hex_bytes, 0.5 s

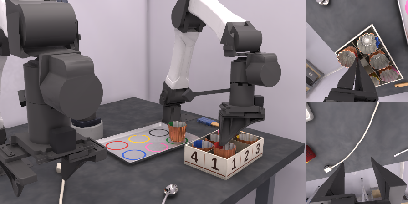R -176 265 478, -3 100 1, 75 1 66, 75. L 170 317 771, 0 99 -13, 3 13 99, 4. Camera 386, 0 27 96, 100 0 0

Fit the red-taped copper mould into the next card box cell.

80080080080080080000081F8078A67B885C7F9FFF
